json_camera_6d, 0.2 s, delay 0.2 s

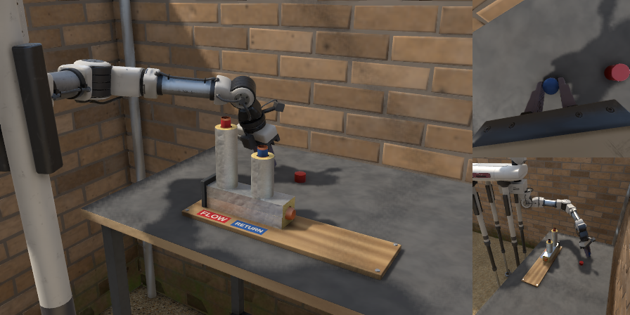R 84 11 1289, 31 77 56, 66 25 -70, 28. Base. Camera 483, -2 -94 -35
{"arm": {"position": [0.084, 0.011, 1.289], "rotation": [0.682, -0.591, 0.432, 0.664, 0.251, -0.704], "gripper": 0.028}, "base": [0.000, 0.000, 0.000]}

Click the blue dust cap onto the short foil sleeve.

{"arm": {"position": [0.077, -0.027, 1.238], "rotation": [0.712, -0.580, 0.397, 0.624, 0.264, -0.735], "gripper": 0.000}, "base": [0.000, 0.000, 0.000]}
